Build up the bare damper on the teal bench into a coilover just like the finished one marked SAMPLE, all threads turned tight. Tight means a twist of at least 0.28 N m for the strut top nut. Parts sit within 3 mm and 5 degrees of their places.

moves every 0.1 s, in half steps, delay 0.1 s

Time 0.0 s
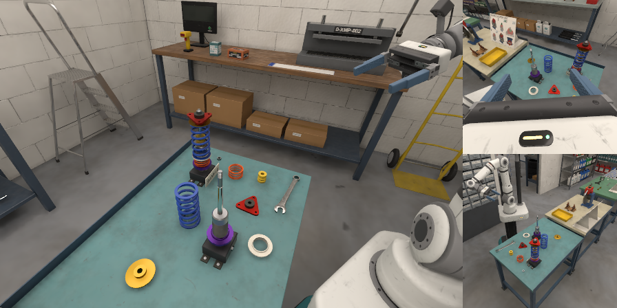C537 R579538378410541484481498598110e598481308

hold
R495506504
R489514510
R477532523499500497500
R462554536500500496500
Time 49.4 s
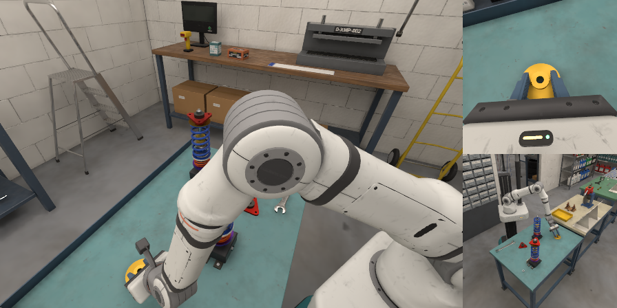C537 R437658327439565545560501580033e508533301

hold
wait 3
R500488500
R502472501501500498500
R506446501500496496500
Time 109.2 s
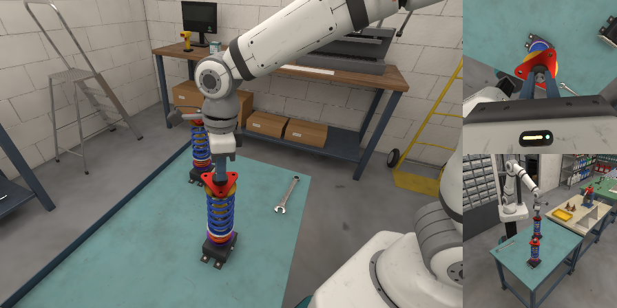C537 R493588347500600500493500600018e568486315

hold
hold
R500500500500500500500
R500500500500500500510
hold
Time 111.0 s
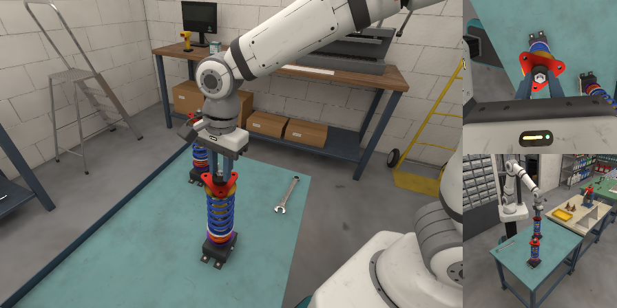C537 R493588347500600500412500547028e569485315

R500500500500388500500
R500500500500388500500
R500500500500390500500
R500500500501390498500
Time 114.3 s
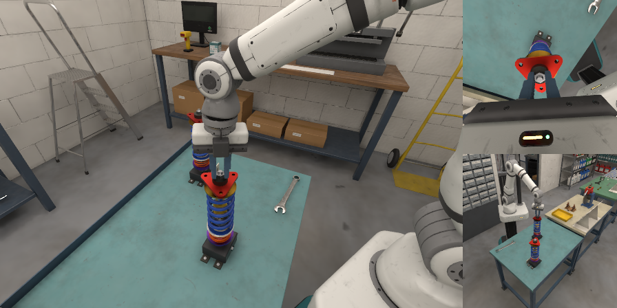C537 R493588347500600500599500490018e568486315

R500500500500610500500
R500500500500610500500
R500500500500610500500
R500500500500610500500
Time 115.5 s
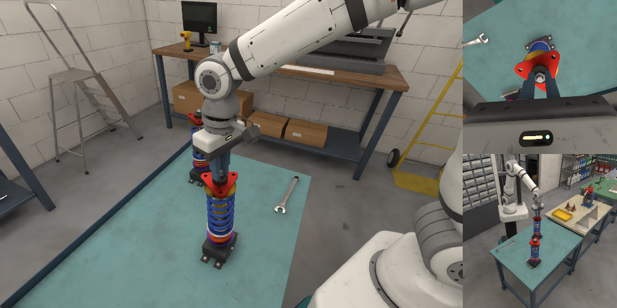C537 R493588347500600500427500431018e568486315

R501500498499610502500
R501500498499586502500
R501500498500544500500
hold
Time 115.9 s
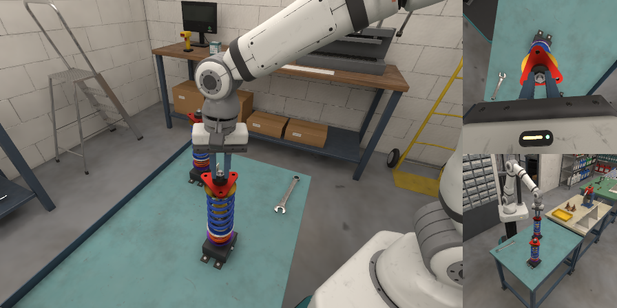C537 R493588347500600500400500498018e568486315

R501500498500502500500
hold
R501500498500506500500
R501500498500514500500
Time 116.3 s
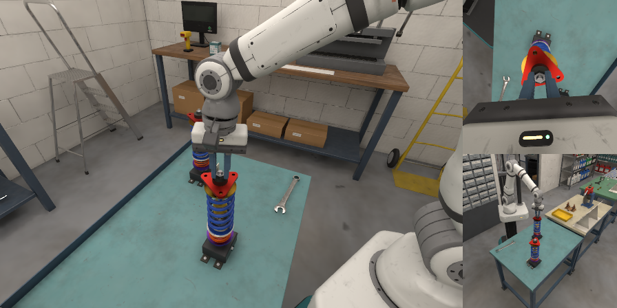C537 R493588347500600500400500504018e568486315

R501500498500520500500
R501500498500524500500
R501500498500524500500
R501500498500524500500
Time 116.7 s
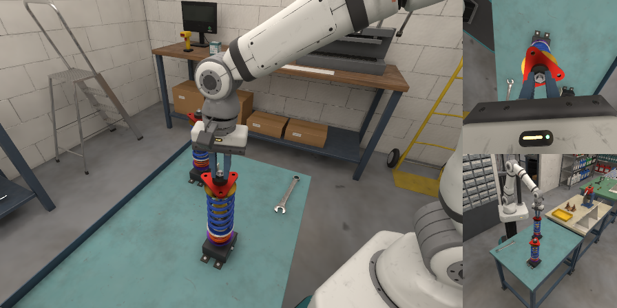C537 R493588347500600500402500519018e568486315

R501500498500524500500
R501500498500524500500
R501500498500524500500
R501500498500526500500
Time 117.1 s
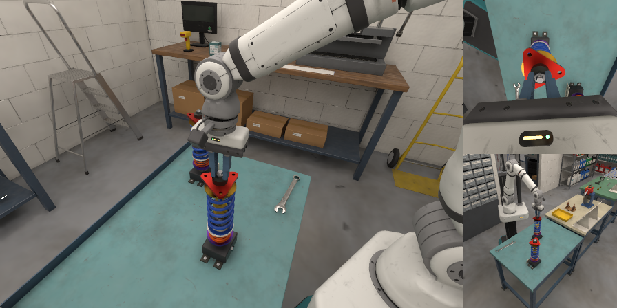C537 R493588347500600500406500534018e568486315

R501500498500522500500
R501500498500516500500
R501500498500512500500
R501500498500510500500
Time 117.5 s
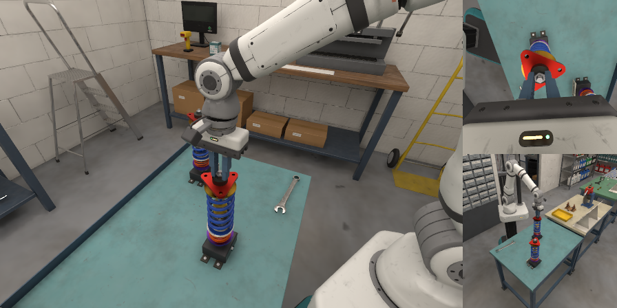C537 R493588347500600500411500546018e568486315

R501500498500510500500
R500500500500510500500
R500500500500510500500
R500500500500510500500
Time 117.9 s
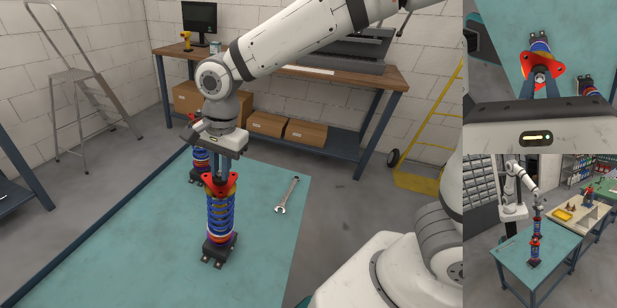C537 R493588347500600500414500551018e568486315

R500500500500510500500
R500500500500510500500
R500500500500498500500
hold
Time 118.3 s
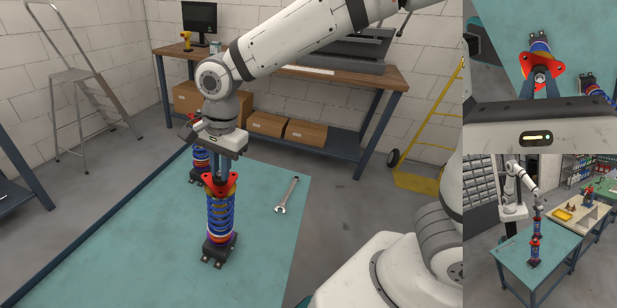C537 R493588347500600500416500554018e568486315

hold
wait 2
R500500500500500500518
hold
hold
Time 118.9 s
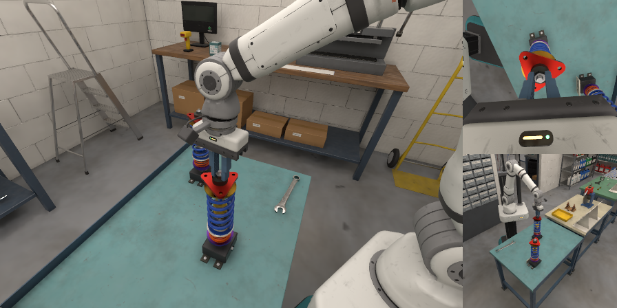C537 R493588347500600500415500553018e568486315

hold
hold
hold
R500496500
R500486500
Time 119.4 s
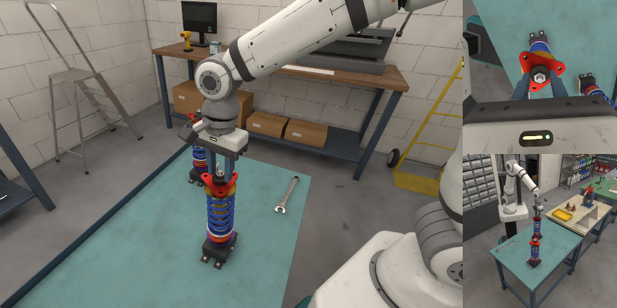C537 R493588347500600500415500553036e568486315

R501472498503500502500
R505460496508500507500
R508454491513500513500
R510454487521500519500
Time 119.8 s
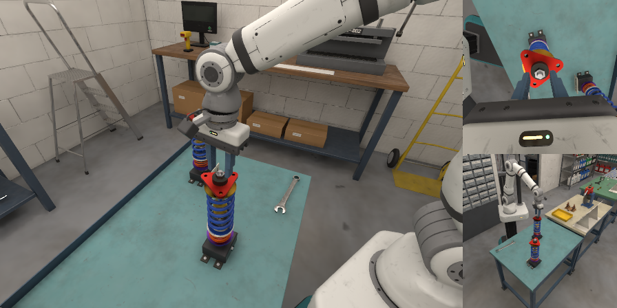C537 R493584347498600503415497553036e572484313

R511460486525500524500
R511466486525500524500
R514470485526500523500
R516472481528500524500
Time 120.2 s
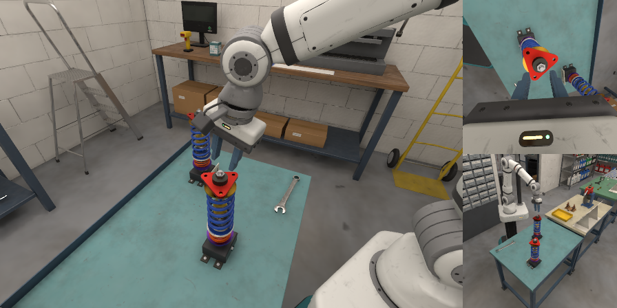C537 R496575344483597519417476551036e586481306

R521472476527500525500
R529474466525500524500
R535478460524500521500
R534482462523500520500
